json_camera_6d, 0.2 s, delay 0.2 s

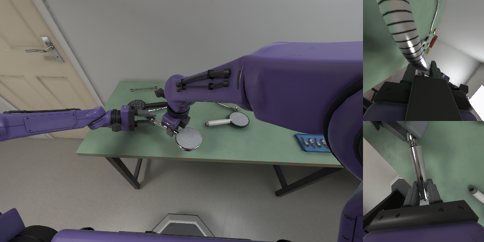R -35 36 528, -17 55 82, 55 -63 54, 24. L -123 -10 573, 94 1 34, 20 -83 -52, 36. Camera 522, 0 -65 -76
{"right": {"position": [-0.035, 0.036, 0.528], "rotation": [-0.815, -0.546, 0.196, 0.553, -0.631, 0.543], "gripper": 0.024}, "left": {"position": [-0.123, -0.010, 0.573], "rotation": [-0.279, -0.555, 0.784, 0.199, -0.832, -0.518], "gripper": 0.036}}

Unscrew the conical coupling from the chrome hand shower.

{"right": {"position": [-0.035, 0.036, 0.528], "rotation": [-0.815, -0.546, 0.195, 0.553, -0.631, 0.544], "gripper": 0.000}, "left": {"position": [-0.129, -0.013, 0.572], "rotation": [-0.284, -0.714, 0.640, 0.028, -0.674, -0.739], "gripper": 0.000}}
